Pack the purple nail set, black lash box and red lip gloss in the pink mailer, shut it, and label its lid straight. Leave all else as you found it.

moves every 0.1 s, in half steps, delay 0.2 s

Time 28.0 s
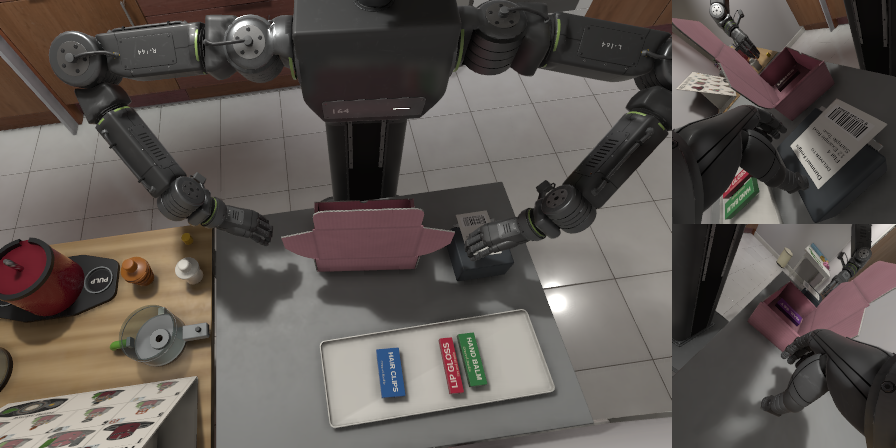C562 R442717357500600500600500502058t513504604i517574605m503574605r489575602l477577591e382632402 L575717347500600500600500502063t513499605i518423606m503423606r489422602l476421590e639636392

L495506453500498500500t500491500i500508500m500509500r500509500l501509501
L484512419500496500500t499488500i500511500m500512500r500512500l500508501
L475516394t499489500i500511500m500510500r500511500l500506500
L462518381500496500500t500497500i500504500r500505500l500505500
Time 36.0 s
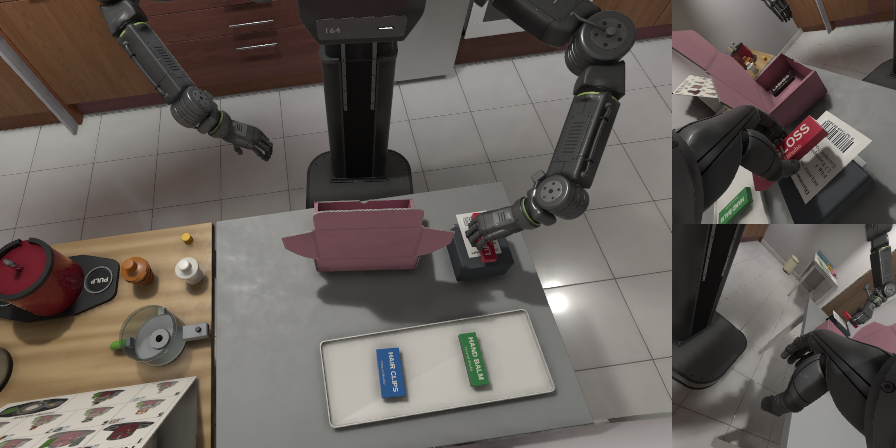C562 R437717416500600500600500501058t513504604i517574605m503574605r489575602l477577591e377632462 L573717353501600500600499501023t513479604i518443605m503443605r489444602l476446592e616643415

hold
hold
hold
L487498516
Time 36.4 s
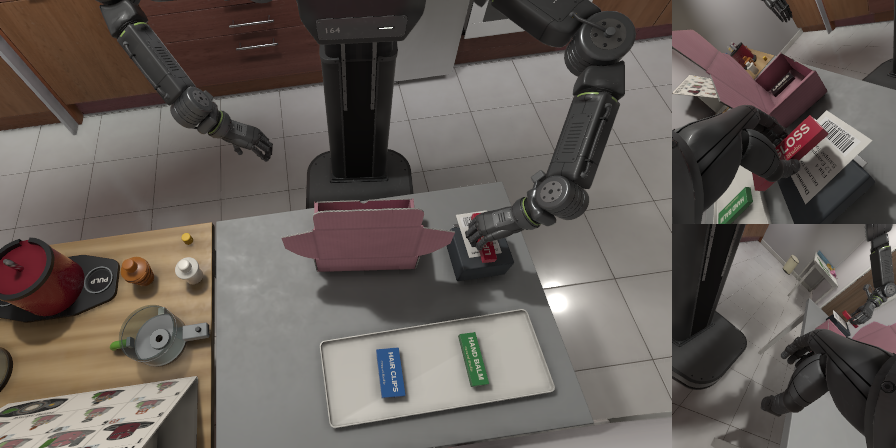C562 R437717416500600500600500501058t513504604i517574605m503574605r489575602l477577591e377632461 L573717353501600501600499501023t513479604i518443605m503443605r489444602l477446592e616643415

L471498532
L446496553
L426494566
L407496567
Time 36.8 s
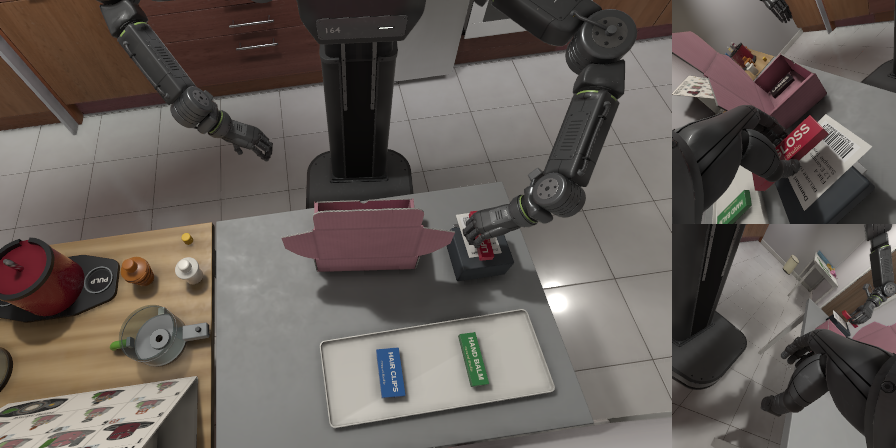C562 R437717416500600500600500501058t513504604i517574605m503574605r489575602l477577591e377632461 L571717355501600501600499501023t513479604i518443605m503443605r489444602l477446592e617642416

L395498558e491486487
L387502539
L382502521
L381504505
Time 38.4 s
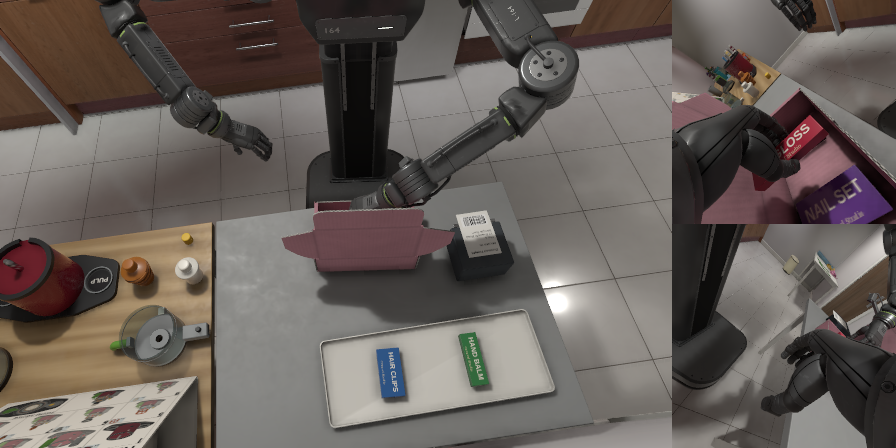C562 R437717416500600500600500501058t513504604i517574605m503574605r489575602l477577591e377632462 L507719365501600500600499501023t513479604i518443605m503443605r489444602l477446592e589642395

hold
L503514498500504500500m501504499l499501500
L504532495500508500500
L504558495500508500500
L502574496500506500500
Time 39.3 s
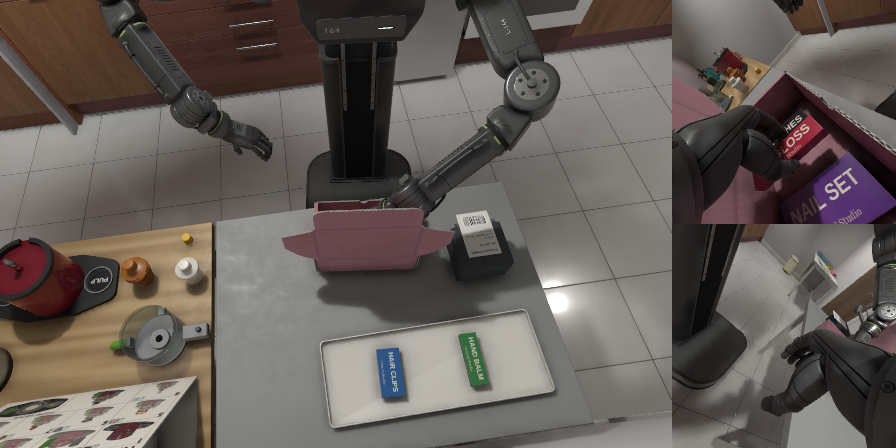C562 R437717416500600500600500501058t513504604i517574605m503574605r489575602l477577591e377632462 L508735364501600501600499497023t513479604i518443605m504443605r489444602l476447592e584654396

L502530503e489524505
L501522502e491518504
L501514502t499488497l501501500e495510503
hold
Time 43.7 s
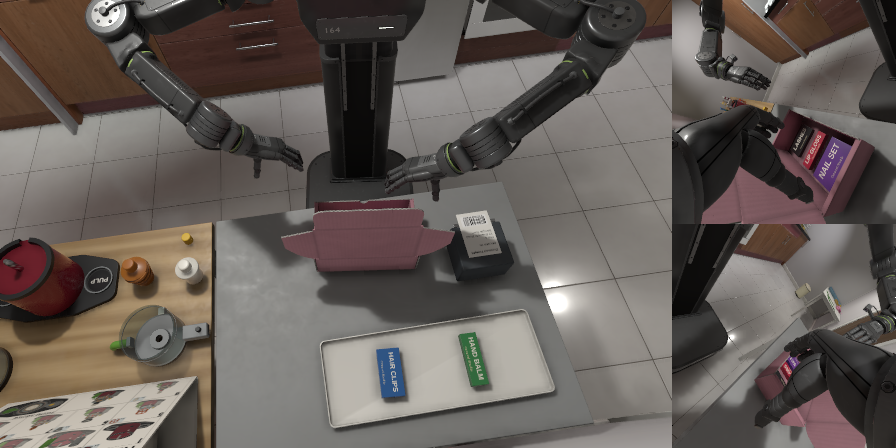C562 R459700388510598484594496533081t513489603i518589604m503590605r489590602l476588586e382641439 L535693369488597480593503462080t513510603i518412604m504410605r490411602l476412586e614633411

R563448400480468492500 L523490420479534509500
R549462390480468492500e566508408 L510504414481530508500
R533476384480468492500e569506416 L502516424484524506500
R517492388481472493500 L497532449489514502500
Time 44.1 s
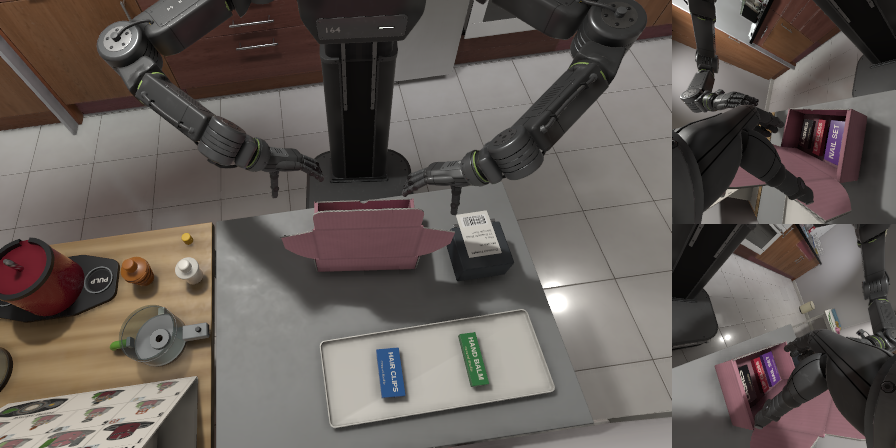C562 R472690368520595475584497553081t513489603i518589604m503590605r489590602l476588586e394644417 L541689356477593471581502441080t513511603i518411604m504410605r490410602l476412586e613636410

R507506399484476494500 L494544473494508502500
R504526430488484496500 L493546490
R505544461 L494538499e486514490
R506552484 L496524501
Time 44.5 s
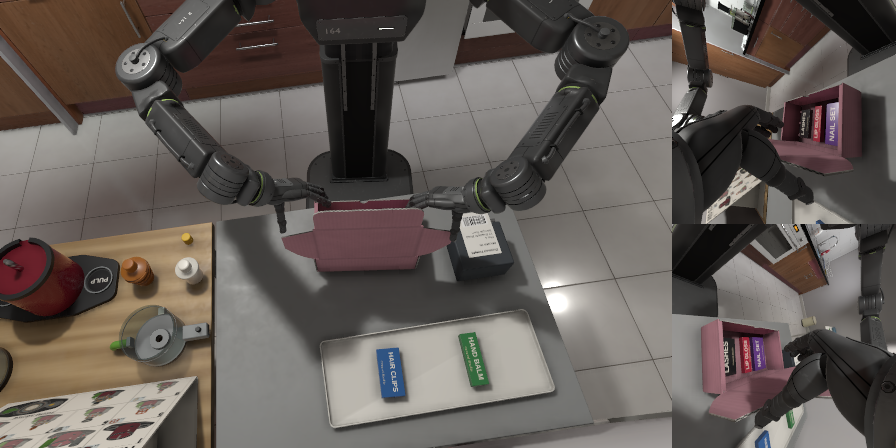C562 R475689351528591471575498566081t513489603i518589604m503590605r489590602l476588586e403645408 L541694348473591469576500436080t513511603i518411604m504410605r490410602l476412586e609639406

R504546495
R502528499
hold
hold
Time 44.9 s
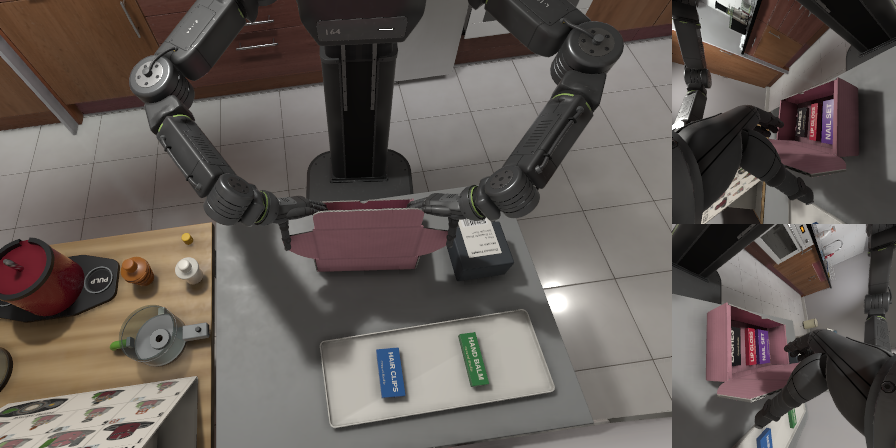C562 R476698347529591469574499567081t513489603i518589604m503590605r489590602l476588586e409650405 L540699348473591468576500436080t513511603i518411604m504410605r490410602l476412586e607641405

hold
hold
R503498505501514502500t500506501i500495501m500495500r500495500l500496502e495494503 L496498505502486499500t500490501i500509501m500506500r500505500l500503502
R506498506504528502500t500511501i500490501m500489500r500489500l501492504 L493498507505470497500t500484501i500515501m500511500r500511500l501508504
R508496509505538504500t500513501i500487501m500488500r500488500l501492504 L492496510505460497500t500484501i500515501m500513500r500512500l501509504
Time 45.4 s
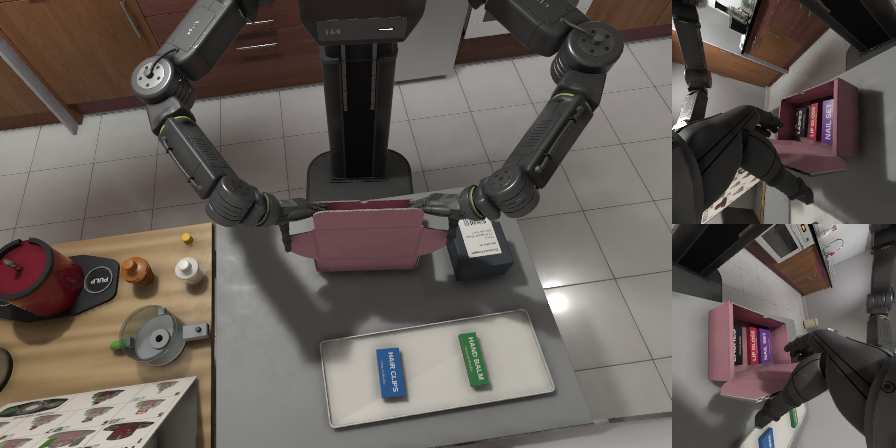C562 R476699347528591469576500566081t513490603i518588605m503589605r489589602l476587586e408650405 L540699348474591468578500437080t513509604i518413605m504412605r490411602l476413586e607641405

R509498513505540504500t500499500i500488500m500488500r500488500 L493496514505460497500t500487500i500513500m500512500r500512500l501509504
R509498518504540502500i500489500m500488500r500488500l500497501 L493496519503460498500t500501500i500512500m500512500r500512500l500508502
R511498524504540502500i500489500m500488500r500488500l499503498e474486519 L491498523503462498500i500512500m500512500r500512500l500505502
R509498525503538501500i500489500m500488500r500488500 L491498523502464499500t500503500i500512500m500512500r500512500
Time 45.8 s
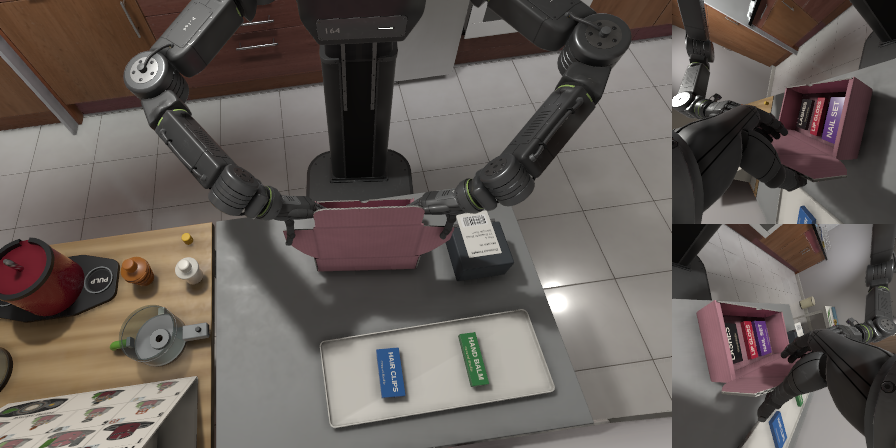C562 R477699348519592466587500549068t512494604i518574606m503575605r489575602l477580590e406649407 L539698349483592466589500455054t513495604i518430605m504426605r490425602l477421590e610639408

R508496523502534499500i500488500m500488500r500488500 L492496520502466499500i500512500m500512500r500512500
R509496518500530500500i500487500m500488500r500488500l499503499 L491498518500468500500i500505500m500512500r499512500l499502501
R508496516500528500500t503505501i500496500m500496500r500492500l499495503 L489498517500472500500i500506500m500510500r499511500l499500500
R510498515500524500500t503516503i500497498m500501499l500489504 L491498516500476500500t502482500i499506498m500501499r500506500l499501500
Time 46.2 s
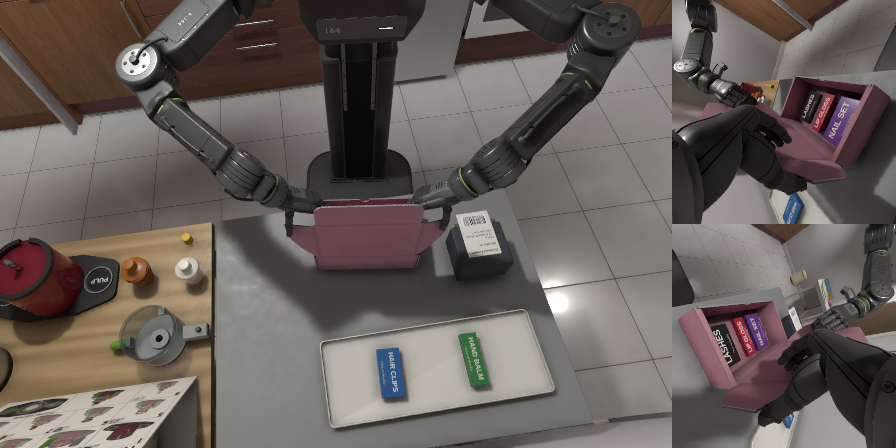C562 R479699352511593465596500528056t510492603i518559606m503560605r489563603l477582588e401647410 L538698353491593464597500475043t511499604i518445606m504441605r490440602l478423591e613636410

R509498513500522500500t503512503i500502499m500504499l499491503 L490498514500478500500t504465496i499514495m500501498l499502501
R509498513500518500500t502512501i500498499m500499499r500495500l499498501 L490498514500482500500t505455488i499518491m500504496l499502501e497478495
R511498512500514500500m500498500l499497501 L489498512500486500500t504464488i500513493
R509498511499512498500 L488496511500488500500t503471486i499515495m500513497r500503500
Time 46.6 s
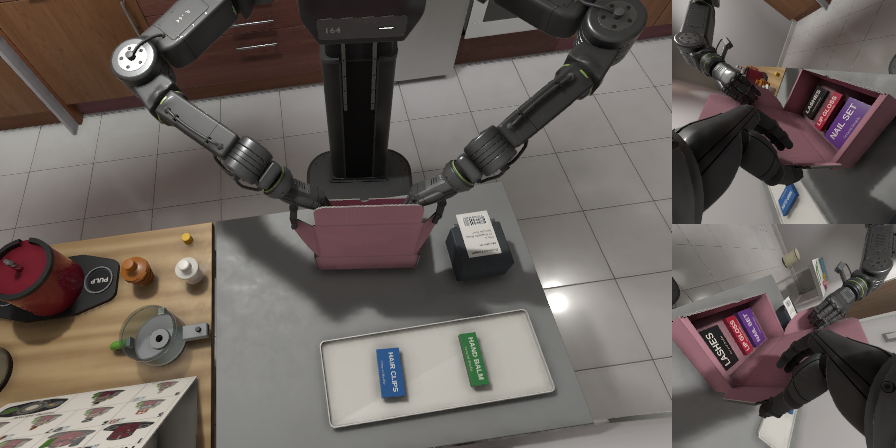C562 R480698354504593463599500513045t512499605i518556605m503559605r490556603l477576591e399645412 L537698355497593463600500491009t514475603i517459601m504447603r490448602l477426592e615632411

R509498511500510500500t500506500l500498501 L488496511500490500500t502478489i499516495r500509500
R510498508t500508500i500498500m500498500r500499500 L489496509499492498500t502477489i498519493m500510499r500511500
R510498508500504500500t500509500i500496500m500497500r500498500 L489498509i498518492m500506500r500511500
R510500508500504500500t501510500i500495500m500496500r500498500 L490498507500496500500t502481491i498515493m500503501
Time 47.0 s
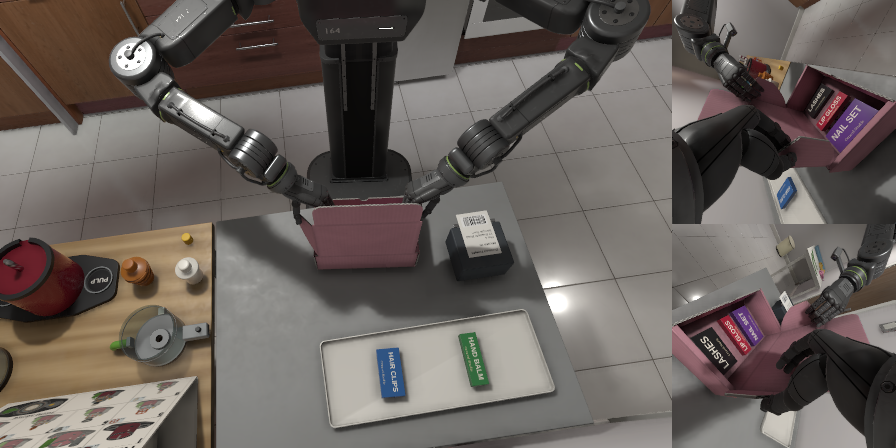C562 R481698355502593463600500507039t513504605i518554604m503557605r490552603l477574592e399645412 L535698356499593463600500497000t514471602i518461603m504458601r490453603l477426592e614629411

R509500506t500512499i500494499m500495499r500496500l500501500 L490500507500498500500t501488496i499511496m500499502l500499500
R509500506500502500500t500514499i500493499m500495499r500495500 L492500506500498500500t500493498i499507497m500497502
R508500504500502500500t501515498i500492498m500493499r500494500 L492500506t499497499i500504498
Rt501516497i499492498m500493499r500494499 Lt499498499i501500500l500499500
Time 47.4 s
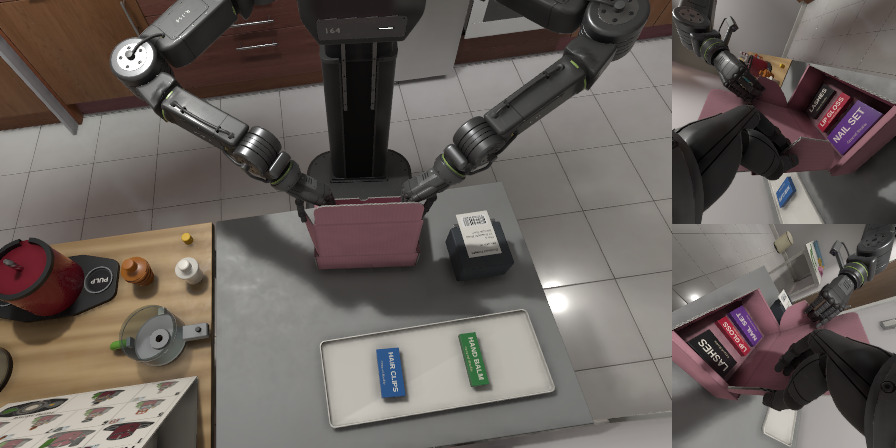C562 R483698356502593463600500504025t513511605i518546604m503551604r490548603l477574592e399645412 L534698357500593463600500500000t514475604i516464603m503459603r490461602l477426592e613628410

Rt501516496i499492498m500493499r500494499 L497500502t499499500i501499501m500499501
R504498502t500515497i499493499m500494499r500494500 Lt500499500i500497501m500499501
Rt500513497i500493499m500494499 Lt500499500m500499501l500499500
Rt500512497i500493499m500494500 Lt500492500i501488503m500492501r500489500l500514502
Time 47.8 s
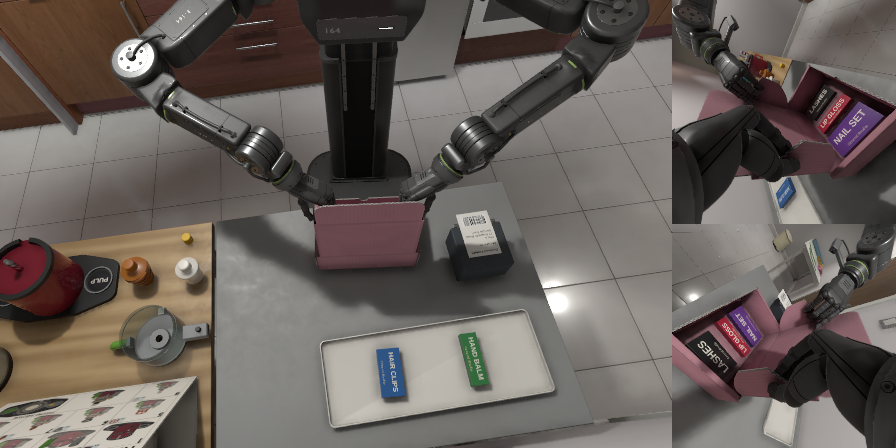C562 R483699356501593463600500503003t514524603i517537602m503542603r490541602l476574592e400646412 L533698357500593463600500500006t513479604i517465603m503457605r490462602l477425592e613628410

Rt501515495i499491496m501494499 Lt500491500i501485503l501520500
Rt501514496i498492496m501495500 Lt500489500i501488502
R504500502498502501500t500511497i498495497 L495502503498498501500t500490499r500494500l500509497
Rt500507499i499497499m500499501 L494504502498496501500
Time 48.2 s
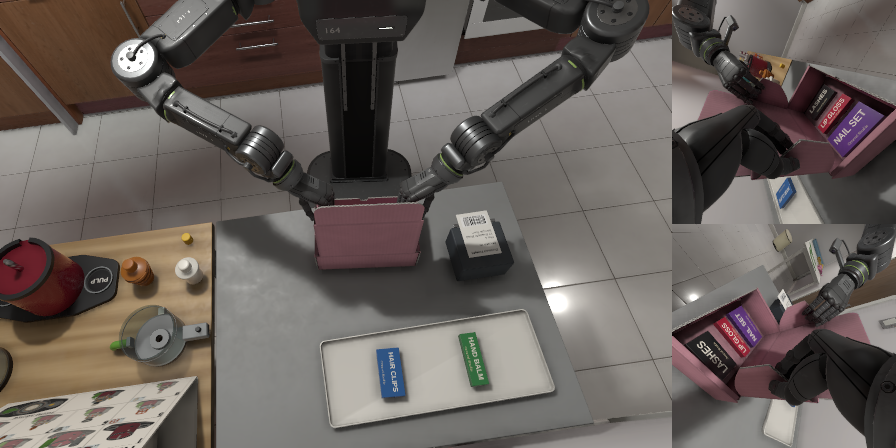C562 R483699356501593463600500503000t514525603i518535603m504537603r490539603l476575592e400646412 L533698357500593463600500500012t513476605i518453606m503450606r490453602l477442594e613628410

R504502502498502501500t500505499i499499499m499500501 L494504502t500493498
R504502502500502500500t500503500i498499500m499501501 L496502501500496500500
R503502501500504500500t500502500i499500500 Lt501495499
Rt500501500i500501501 L498502501t502497499
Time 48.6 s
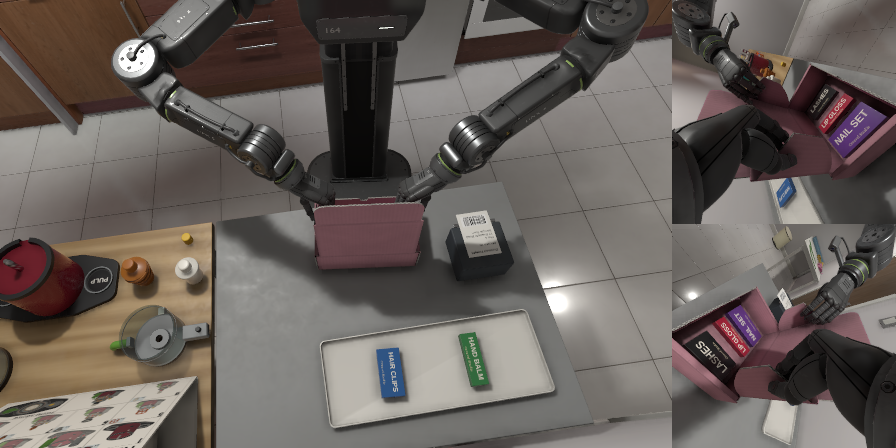C562 R484699357500593463600500502000t514523604i518535603m504536604r490538602l476575592e400646411 L532699357501593463600500502009t511471605i518449606m503449606r490448602l477446591e613628409

Rt500501500 L498502501500498500500
Rt499500500 Lt502498499
Rt499508500i501508502m500511501r500509500l499487502
Ri500515502m500512501r499512500l501481500 Lt502498499
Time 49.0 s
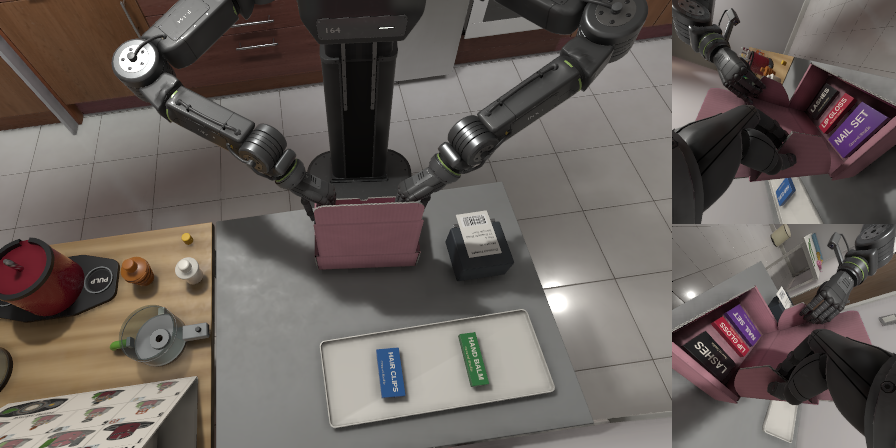C562 R484699357500593463600500500002t514521604i517536603m503536605r490538602l476575592e400646411 L532699357501593463600500504008t512470604i518449606m503449606r490448602l477446591e612629409

Rt498509500m500512501r500510500 Lt502499500
Rt499504499i500503500m500499500r500497500l500503499 Lt502499500i500504500m500503500r500503500l500502500
Rt500506498i500495499m500497499r500491500l500511499 Lt501501500i500507499m500506499r500505500l500505500
Rt501517494i499487497m500493498l500505499 Li500507499r500505500
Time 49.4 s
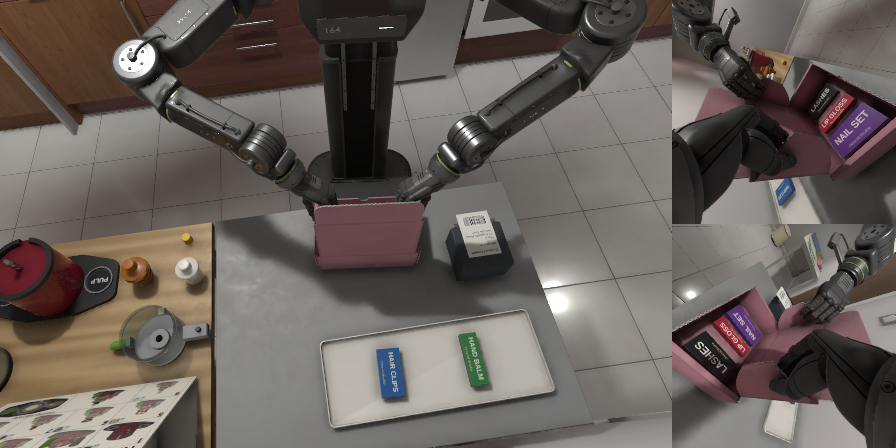C562 R484699357500593463600500500009t513527605i517548605m503548606r489549602l477556593e400646411 L532699357501593463600500504009t512471604i518450606m503449606r490448602l477446591e612629409

Rt503530486i499482492m501492496l501493498 Lt501500500i500506499m500506499r500506500l500505500
Rt505537477i498479488m501491494l500486499 Lt501497500i500501500m500500499r500507500l501506500
Rt505535478i499478487l500484500 Lt502484495i499506497m500502499l501506500
Ri499477487m500493496r500499500l500483500 Lt504471487i498512493m500505497
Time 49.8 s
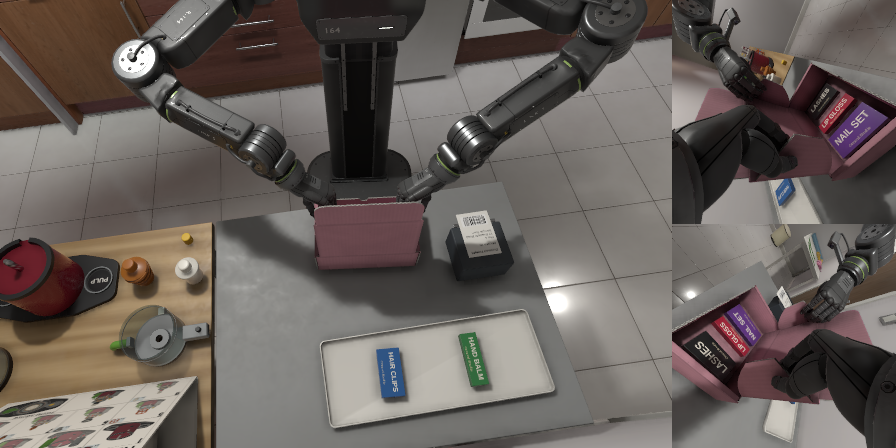C562 R484699356500593463600500500000t513532603i516543605m504541603r489540602l477560592e400646411 L532699357501593463600500504004t512474604i518457605m503456605r490455603l476452592e612629409

Rt504533479 Lt506462477i498519489m501509495
Lt506465478l499501500
Ri498476486 Lt504464478i494520489r500502500l498502500
R501500504 Lt504466479i497522487m500506497
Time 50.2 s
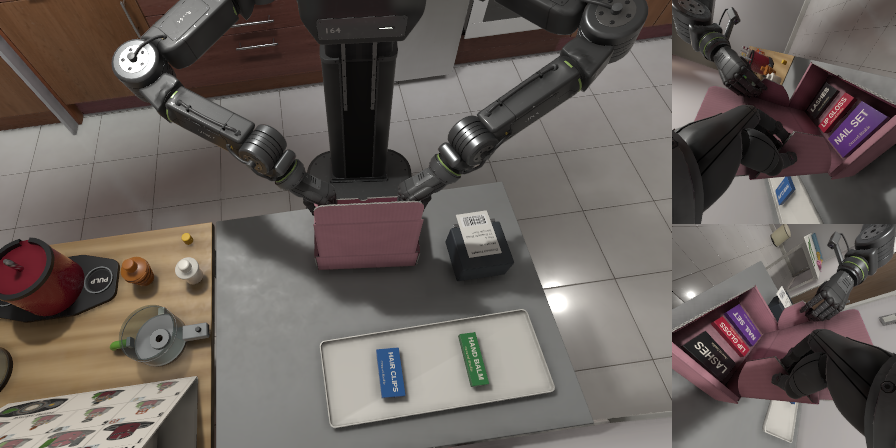C562 R484699356500593463600500500000t514533603i517543605m502541603r489539602l476541592e400646411 L532699357501593463600500504000t514468603i519457605m504460602r490459602l478457591e613629409

R502504511491504501500 L498504511492496498500t504467480
R503508519483508499500 L494508521483492499500i498523487
R504516531473512499500 L493516533471490500500
R504522538464512497500 L492522539464490500500
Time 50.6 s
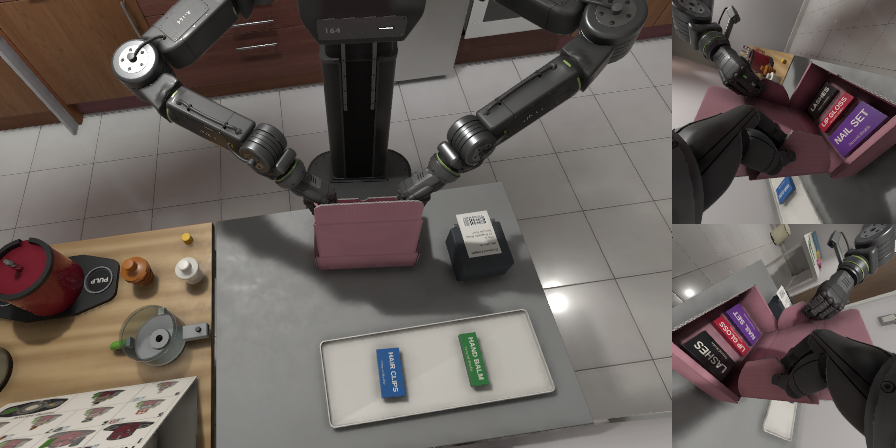C562 R484699357499591459600500498000t514533603i517543605m502541603r489539603l477540592e399647412 L532699358503591459600500506000t513467603i517457605m505459603r490461602l478459591e613630410

R503526541459510496500t503533480i498475486r502494497 L494526542458492502500
R503530541456506496500 L495528539456492503500
R501532538456504496500 L495532539456494503500m499507496l497499501
R500536536457504497500 L496534537455494501500
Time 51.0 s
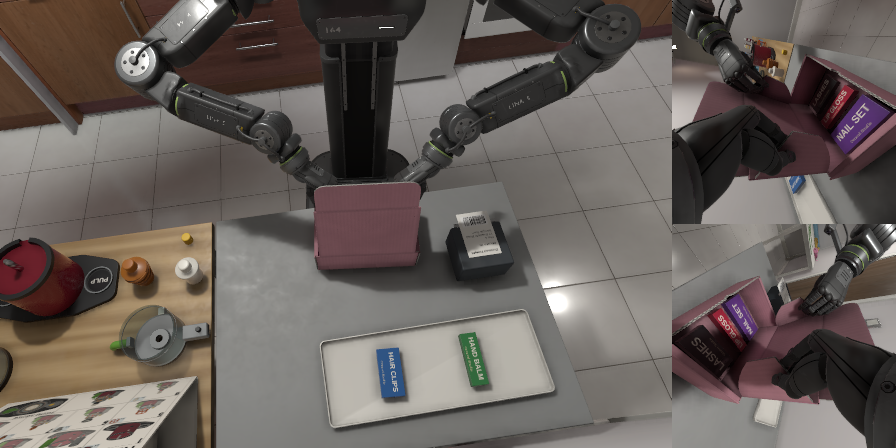C562 R485702363497581442600497492000t514533603i517543605m502541603r490538602l477540592e396652418 L531702364505581442599502510000t513468603i517457605m505459603r490461602l479460591e617640415

R499538534457504497500 L496538534455496501500
R499542532456504498500 L497540531455498501500
R500544529455502497500 L497542528457498500500e493572548
R499546527455502497500 L497544528457498500500i498523486l496499500e489568545
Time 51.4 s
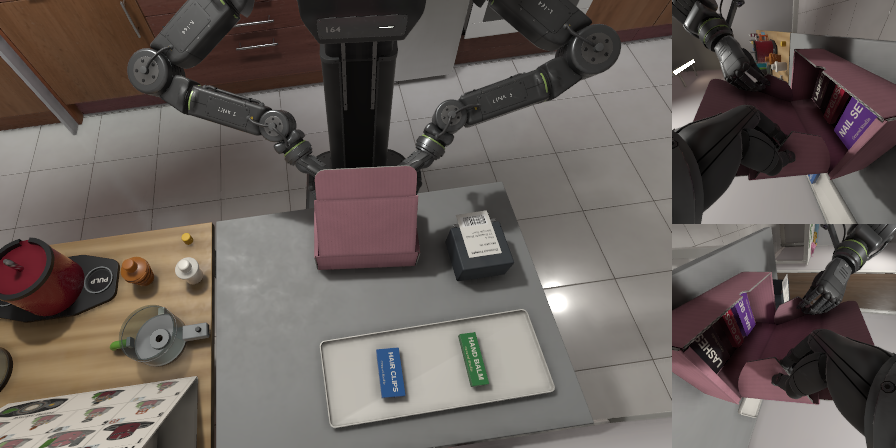C562 R485708368497564423599493491000t514533603i517542605m502540603r490538602l477540592e395664428 L531708369506563422599506513000t512468603i517457605m502460603r490461602l478459592e620656424

R499546524456502498500e522570579 L498544526457498500500
R500548522456502498500i498475485m502494497r501497498e529568579 L497546524457500500500
R501544519461502499500e532560573 L498542518461500499500l494499501
R500538514468500499500 L496536515467500501500i498522487r501504498
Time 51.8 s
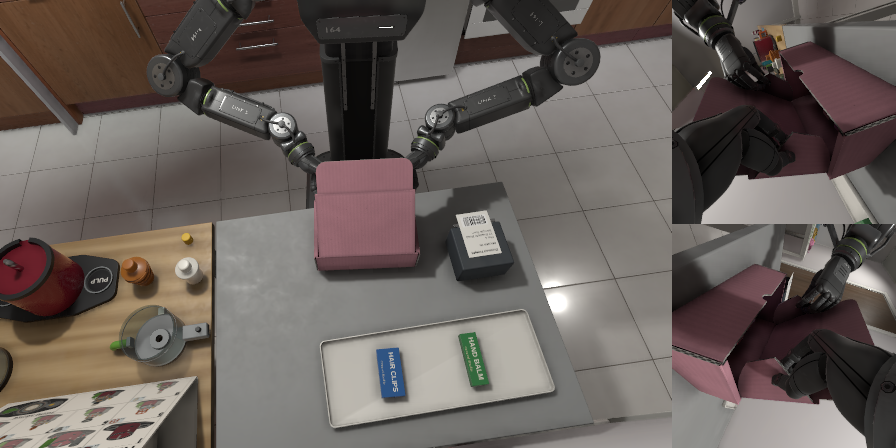C562 R485715373497538407599488493000t514533603i517542605m503541603r490538602l477540592e398679445 L531715374507537408599509511000t512468603i518457605m502460603r490461603l478459591e617671434

R499526510479500502500 L497524509478500500500
hold
R501506504
Lm502508495r500502498l493499500
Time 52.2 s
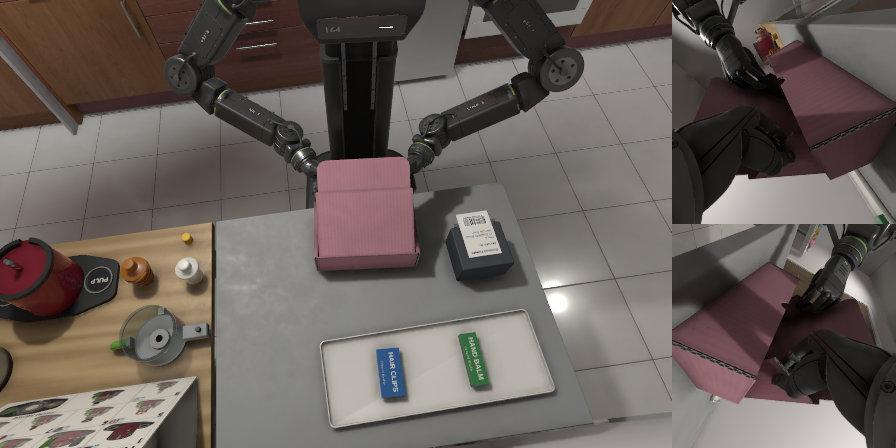C562 R484720374498524403599487494000t514532603i517542605m505541603r491538602l478540591e401685453 L531720375507523403599511510000t512468603i517457605m502460603r490462602l478459592e615676438

hold
Rt501528485i498479489m500496498r500498499
R497502502t500512496i499492497m500498499r500499500 Lt506467480r501504498l491498501
R492502503t500499500i500501500m500501500r500501500l500501500
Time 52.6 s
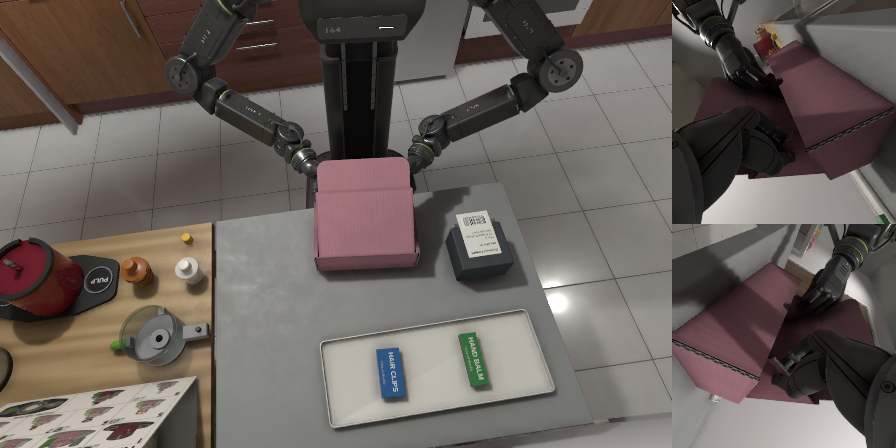C562 R484720374497523403599488494000t514532603i517542605m505541604r490538602l478540591e402685453 L531720375507522403599511510000t512468603i517458605m505459603r489462602l479459591e615676438

R487502502r500501500
R484502501t500499499i500502500m500502500r500502500l500502500 Lr501503499
R484500501t500500499i500503500m500503500r500502500l500503500
R485500503t500497499i500507500m500506500r500505500l500506500
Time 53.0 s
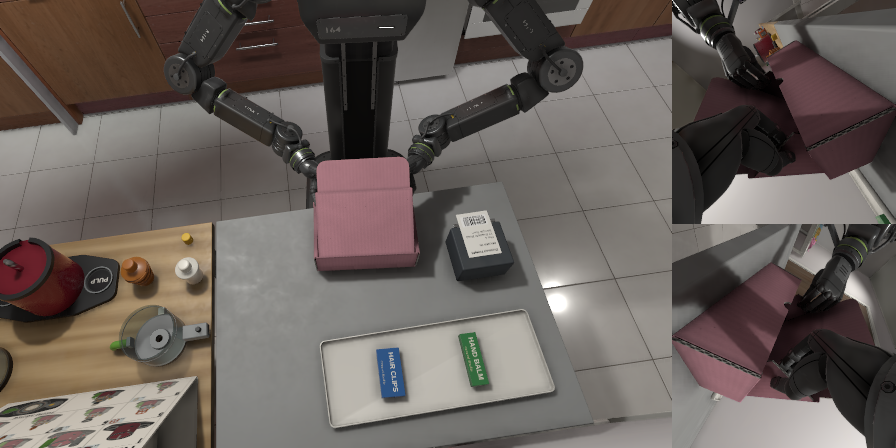C562 R483720374497524403599488494002t513528604i517543605m505542604r490541603l478541591e401685454 L531720375507522403599511510000t512468603i517458605m505459603r489462602l478458592e615676438

R486500507t500491500i500514500m500513501r499518499l499518501
R488500515t500484500i500517500m499516501r500522499l498519501
R489500538t500481500i500519500m499519501r501519499l499520500 Lt506467481r501502498l490500500
R492502560t500482500i500518500m499517501r501515500l498519499
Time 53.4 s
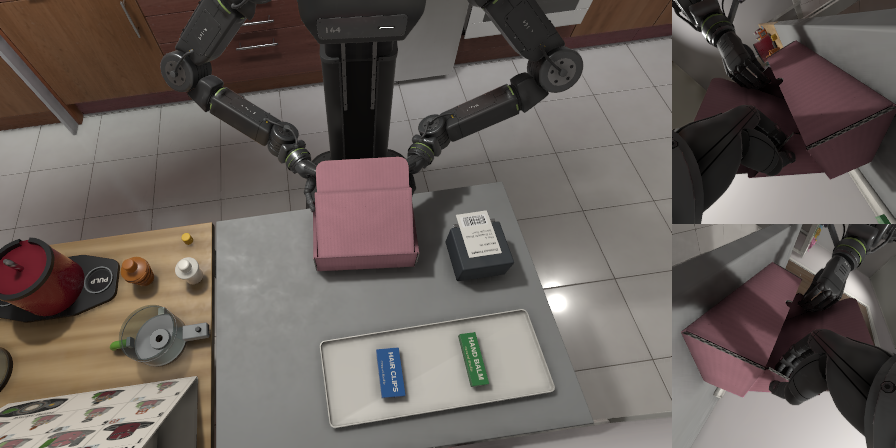C562 R480720375497524403599488494023t513520604i517556605m505554604r489556602l477557593e399683455 L531720375507522403599511510000t512468603i517458605m505459603r489461602l478457592e615676438

R492502578499500498500t500483501i500518500m499519501r500518500l500518497 Lr501504498
R490500582t500484500i500518500m500520500r499517500l501516495
R476498572503504491500t500487499i501515499m500519500r499519500l501513494
R459496554509506482500i501509498
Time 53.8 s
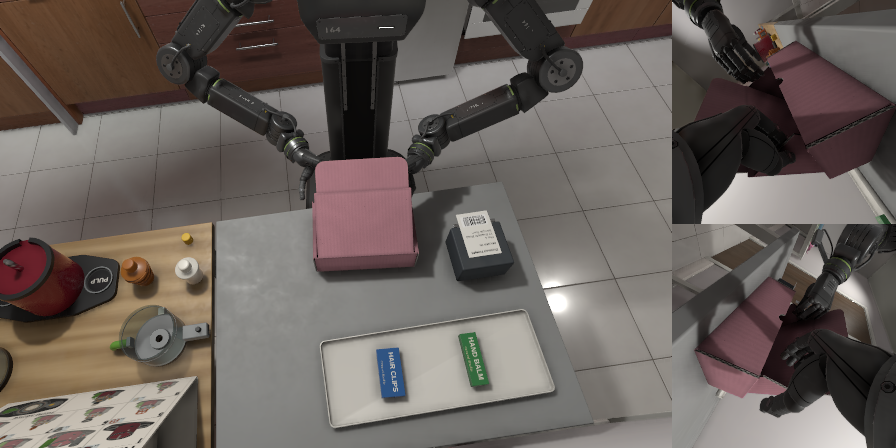C562 R479721385497524403599487494063t513500605i517576606m503574606r490575602l476577591e397681459 L530720375507522403599511510000t512469603i517458604m505459603r489461602l478456592e615676438

R440494526516510473500
R431492501519512468500l500502499
R431488479523514466500i500503499
R437486467527514468500
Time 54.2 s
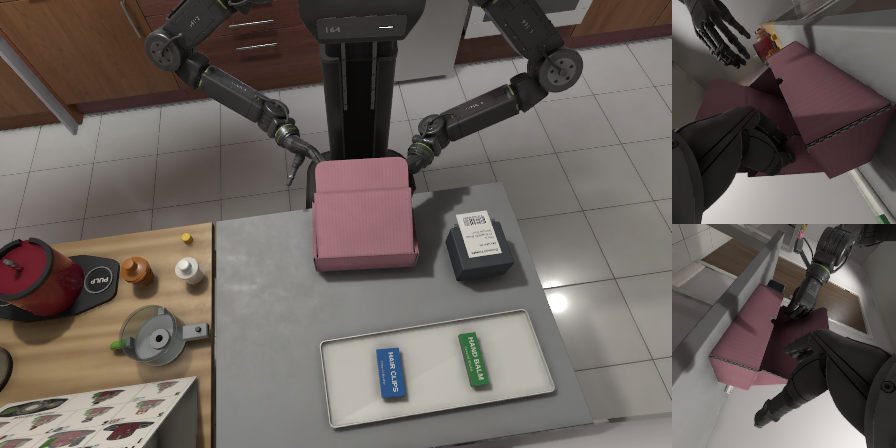C562 R469720393497532405596474488081t513490603i518586605m504590606r489590602l476588586e390672464 L530720375507522403599511510000t512469603i517459604m505459603r489461602l478456592e615676438

R451482456532514472500
R466480448536512478500
R485476438539510483500
R499474431541508489500
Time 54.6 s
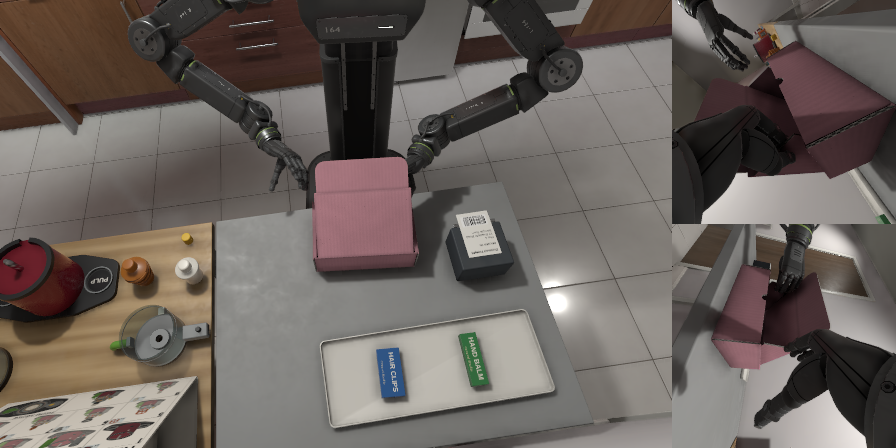C562 R460718386496550413588461474081t513489603i518589604m504590606r489590602l476588585e385664461 L530720375507522403599511510000t512469603i517459604m505459603r489461602l478456592e615676438

R512472427543506493500
R516470427544506494500 Li498520488m499509494l490502500
R519472427544506494500
R520472426545506496500
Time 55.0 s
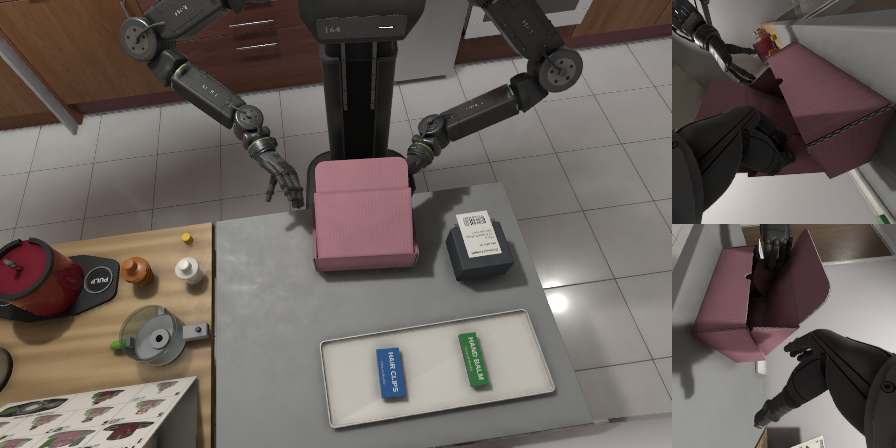C562 R461714374496570429585465460081t513489603i518589604m504590606r489590602l476588585e385662451 L530720375507523403599511510000t512469603i517459604m505460603r489461602l478456592e615676438

R524476428545506499500
R533478430546506501500 Lt507467481i498519489m500508495
R544484437545504506500e544476389
R558490442542504513500
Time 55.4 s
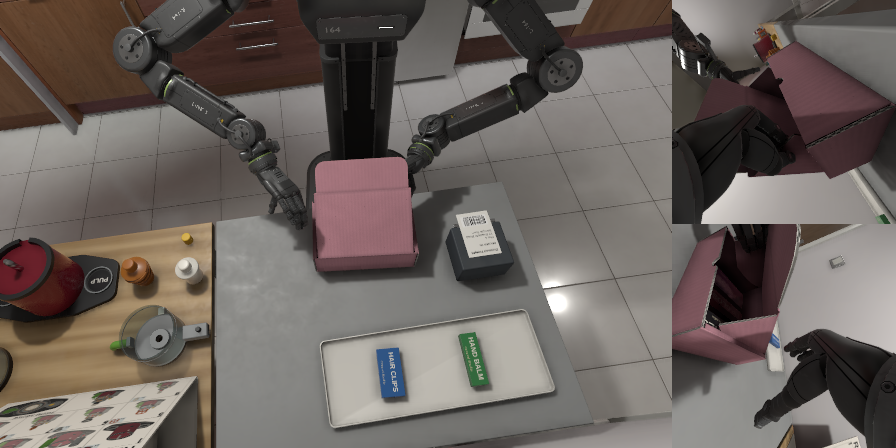C562 R464711363494585448583475450081t513489603i518589604m504590606r489590602l476588585e387659439 L530720375507522403599511510000t512469603i518459604m504460603r489461602l477456593e615676438

R570496453539502519500 Lm499510494
R580504461537502526500
R587508468534502530500
R588510470533500531500 Lm501508495l490502499
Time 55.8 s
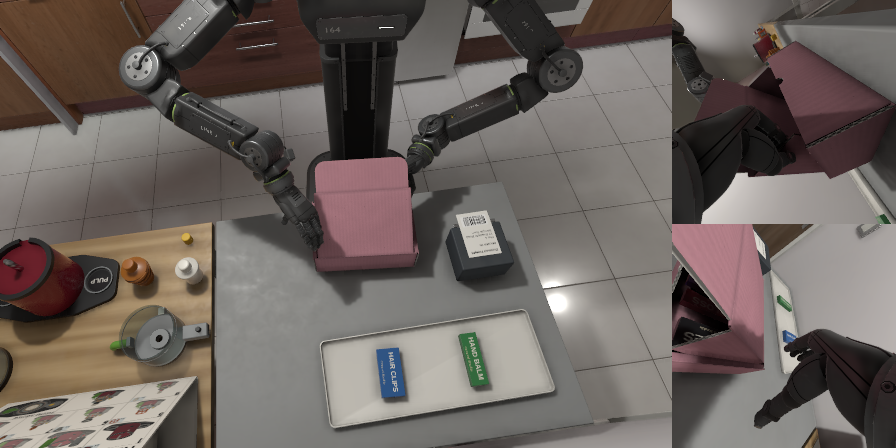C562 R474711353485595472583496444081t513489603i518589604m504590606r489590602l476588585e397656419 L530720375507522403599511510000t512469603i517459604m504460603r489461602l478456593e615676438

R588512470533500531500 Lm501507496
R588512470532500529500
R583518473531500528500 Lm502506496
R576524481527500525500e631484448
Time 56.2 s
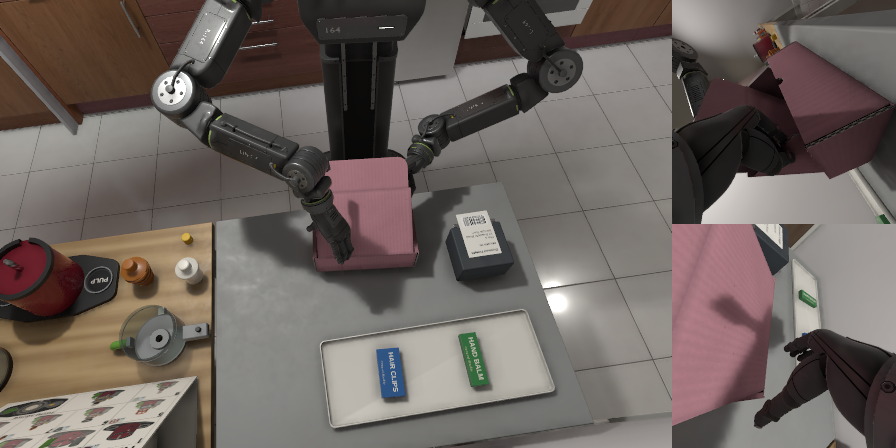C562 R489713348467594492581524446081t513489603i518589604m504590606r489590602l476588585e417656402 L530720375507523403599511510000t512469603i517459604m502460603r489461602l477456592e615676438

R551538497519500518500e594486468
R526546509e552498487
R506544520e514510500
R499532520
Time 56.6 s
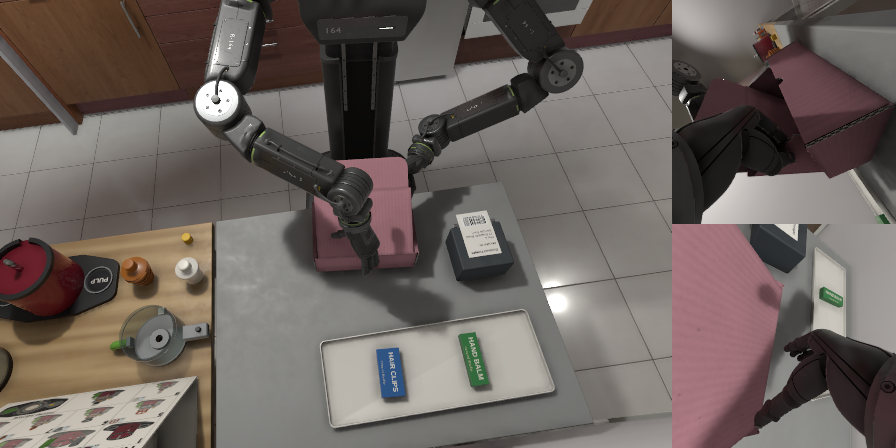C562 R500718346454588506576543451081t513489603i518589604m504590606r489590602l476588585e439654392 L531720375507523403599511510000t511468603i517459604m502459603r489460603l477455592e615677438

R498516516
hold
R498502504
hold
